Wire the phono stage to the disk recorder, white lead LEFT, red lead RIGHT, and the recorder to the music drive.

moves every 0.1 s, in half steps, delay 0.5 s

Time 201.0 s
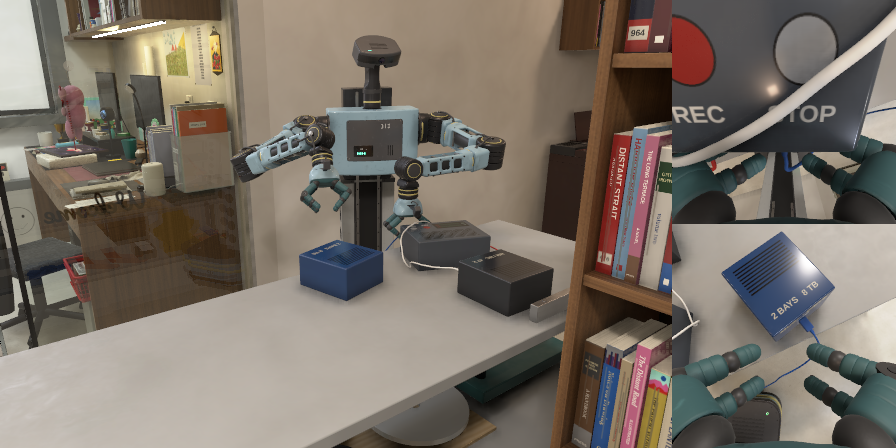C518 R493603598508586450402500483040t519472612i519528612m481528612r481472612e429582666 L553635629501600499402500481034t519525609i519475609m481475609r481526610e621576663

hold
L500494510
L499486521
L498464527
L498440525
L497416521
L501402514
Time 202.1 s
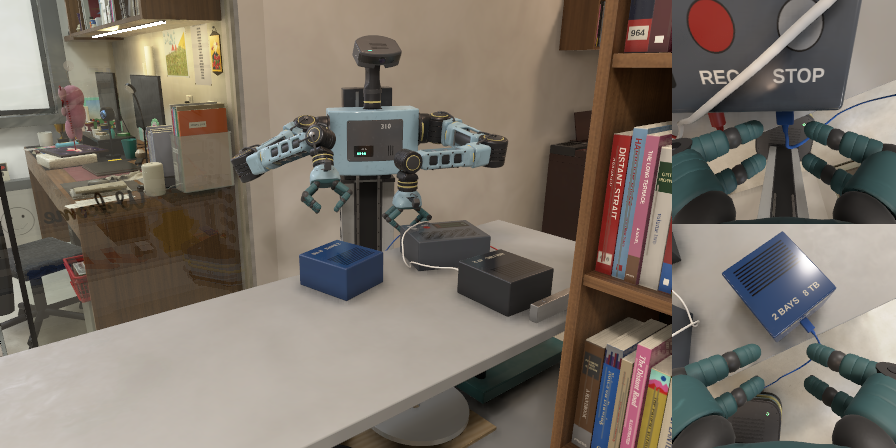C518 R493603598508586450402500483040t519472612i519528612m481528612r481472612e430582666 L553628632500600499402500483035t519525609i519474610m481475609r481526610e622574664

L614472468459500500500
L617480465457500500500
L613482466457500500500
L604486469459500500500
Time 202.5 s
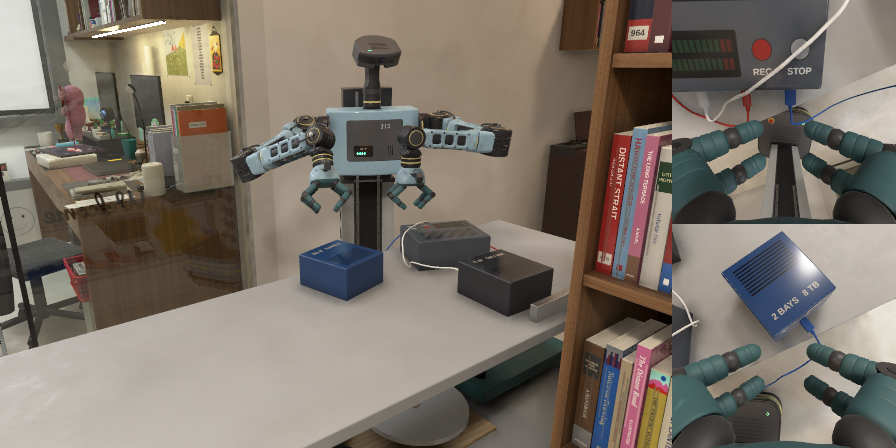C518 R493604598508586450402500483040t519472612i519528612m481528612r481472612e429582666 L556611632500600494402499483035t519525609i519474610m481475609r481526610e625566664

L581488476469500499500
L556492484477500499500
L529494493
hold
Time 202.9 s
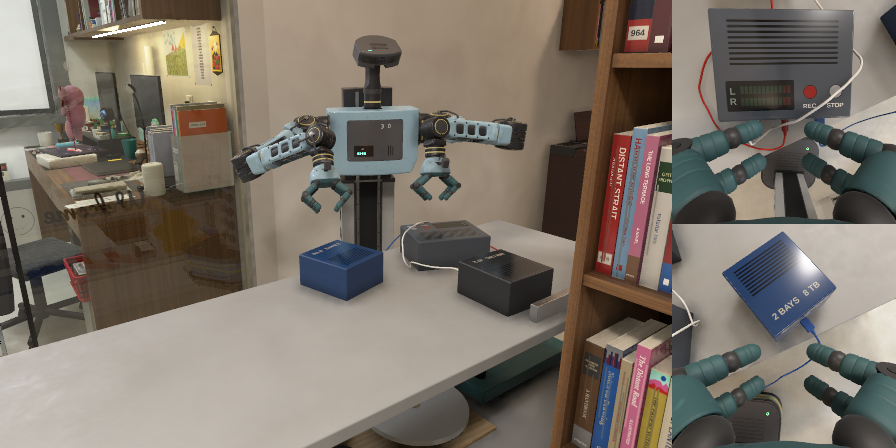C518 R494603598508586450402500483040t519472612i519528612m481528612r481472612e429582666 L578605625499594466402493484035t519525609i519474610m481475609r481526610e645564680

hold
hold
hold
hold
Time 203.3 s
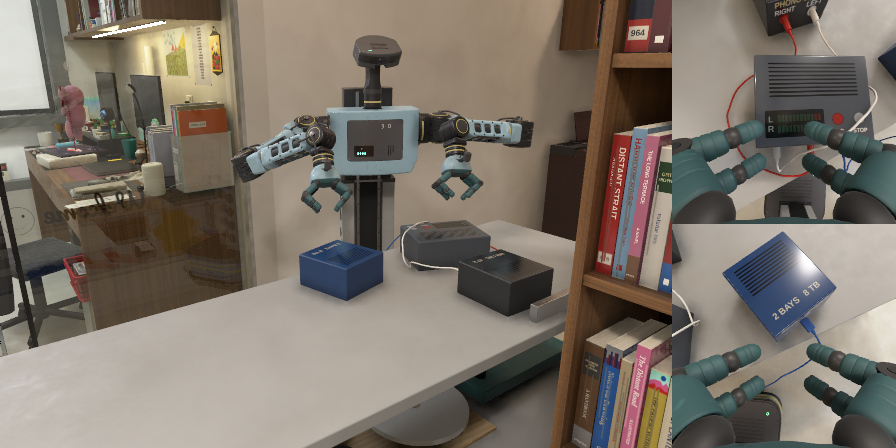C518 R494603598508586450402500483040t519472612i519528612m481528612r481472612e429582666 L589603622499588453402491485035t519525609i519474610m481475609r481526610e651564690

hold
hold
hold
hold
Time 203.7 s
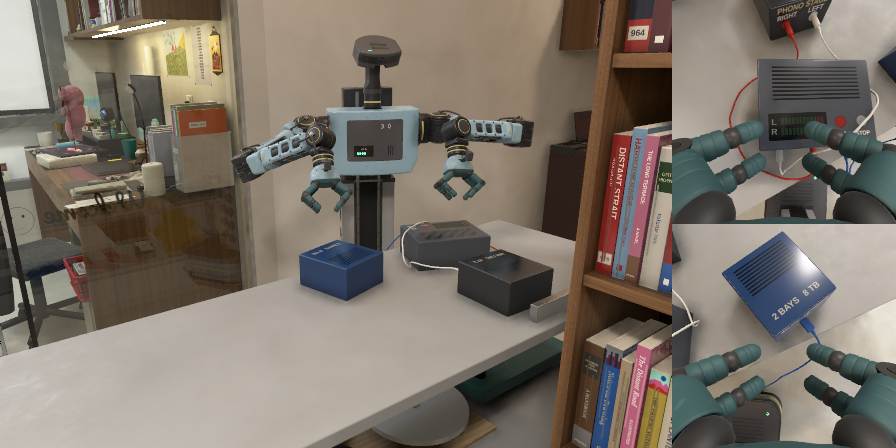C518 R493603598508586450402499483040t519472612i519528612m481528612r481472612e430582666 L590603621499588452402491485035t519525609i519474610m481475609r481526610e652565692

hold
hold
hold
hold
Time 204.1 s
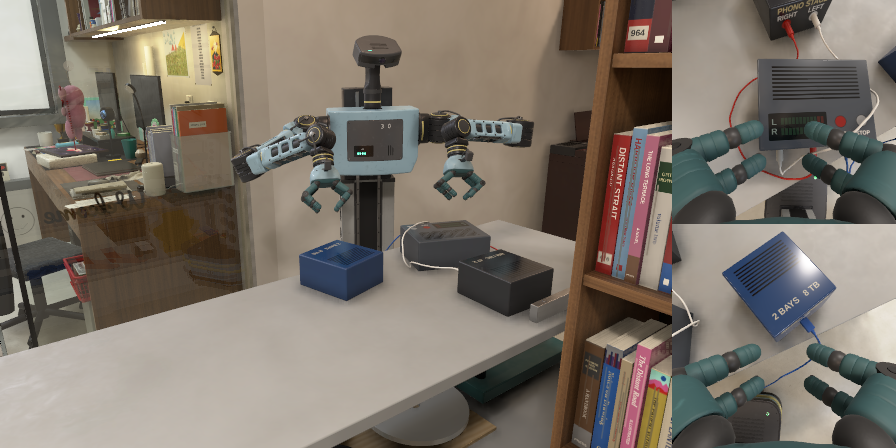C518 R494603598508586450402499483040t519472612i519528612m481528612r481472612e430582666 L590603621499588452402491485035t519525609i519474610m481475609r481526610e652565692

done
